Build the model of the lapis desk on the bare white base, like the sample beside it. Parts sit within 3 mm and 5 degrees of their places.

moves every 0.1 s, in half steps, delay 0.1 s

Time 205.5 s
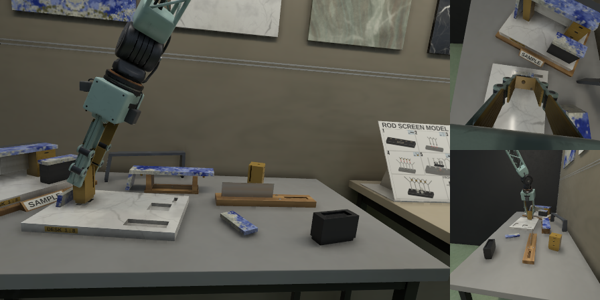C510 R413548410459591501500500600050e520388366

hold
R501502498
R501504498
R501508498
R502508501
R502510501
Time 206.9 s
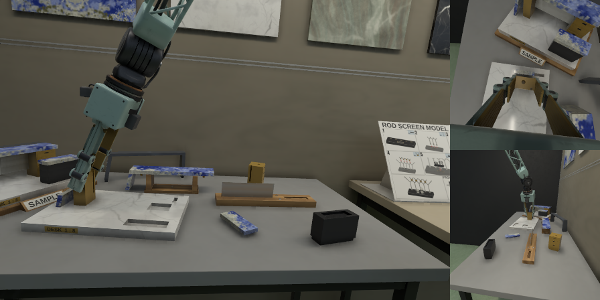C510 R414551410459591500500500600050e519391366

hold
hold
hold
R501496498
R504480500
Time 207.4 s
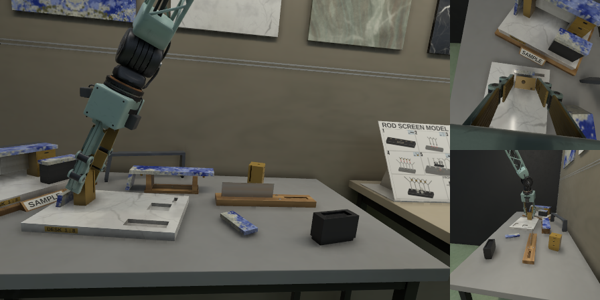C510 R414552410460591500500500600066e519391367

R511458500
R520432504
R535418509500500500514
R561432525499502502500
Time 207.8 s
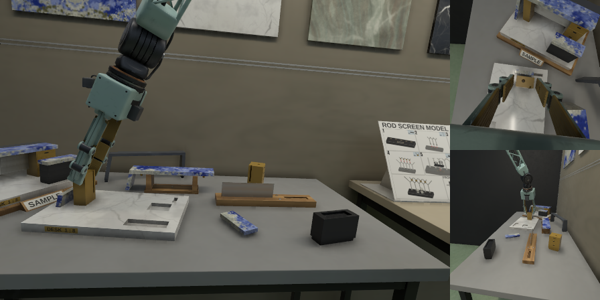C510 R416544410459591500500500600066e523385366

R586456538499504502500
R600478551499506502500
R602482552498506504500
R604486552500506504500
